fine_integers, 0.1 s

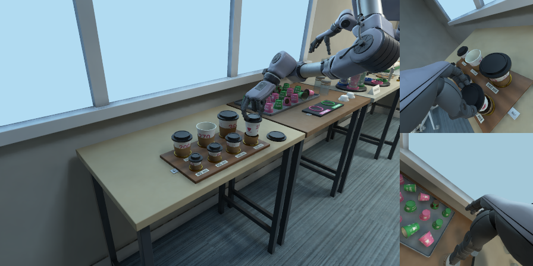R 403 -361 279, 0 0 -100, 100 0 0, 96, tips 15 -12 123, 26 105 124, 5 106 125, -16 106 122, -40 102 103. L 216 488 138, 0 0 -100, -26 -97 0, 48, tips 13 -14 124, 23 -76 125, 5 -77 125, -12 -43 55, -28 -40 51. Base. Camera -372 1255 514, 69 -58 -44, -64 -77 0
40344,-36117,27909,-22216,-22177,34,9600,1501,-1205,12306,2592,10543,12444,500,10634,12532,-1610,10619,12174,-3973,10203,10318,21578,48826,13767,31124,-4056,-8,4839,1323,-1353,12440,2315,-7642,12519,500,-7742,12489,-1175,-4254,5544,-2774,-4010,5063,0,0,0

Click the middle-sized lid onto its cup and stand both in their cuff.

40344,-36114,27908,-22216,-22179,35,9600,1499,-1201,12307,2591,10539,12445,500,10631,12533,-1610,10615,12175,-3972,10200,10320,21642,48903,11867,31126,-4053,-10,3367,1423,-1853,12440,2315,-7442,12519,500,-7542,12489,-1165,-4258,5536,-2743,-3978,5083,1,-1,0
